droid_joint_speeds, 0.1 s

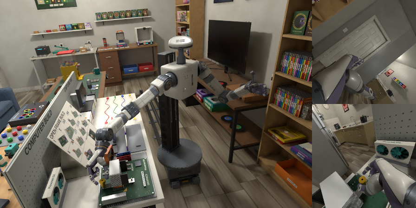R joints -8 71 43 43 61 -37 53, 373 -955 72, 77 -11 -62, -13 -99 1, 20, tips 16 22 124, 15 71 126, 6 43 73, -10 41 63, -22 40 56. L joints 36 16 -17 99 87 -35 43, 621 32 250, -2 -98 17, -98 -1 -19, 96, tips 15 12 123, 21 -106 124, 4 -106 125, -13 -107 122, -28 -104 102. Torso joints 580. Base. Camera 1047 -1182 740, -68 60 -43, 69 72 -8

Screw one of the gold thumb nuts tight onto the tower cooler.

[-0.08, 0.14, 0.13, -0.16, 0.40, -0.12, -1.31, 0.80, 0.000, 0.000, 0.000, 0.000, 0.000, 0.000, 0.000, -0.005, 0.009, 0.000, 0.000, 0.000, 0.000, 0.000, 0.000, 0.00, 0.00, -0.01, 0.00, -0.02, 0.00, 0.01, 0.00, 0.000, 0.000, 0.000, 0.000, 0.000, 0.000, 0.000, 0.000, 0.000, 0.000, 0.000, 0.000, 0.000, 0.000, 0.000, 0.000, 0.000, 0.000, 0.00]
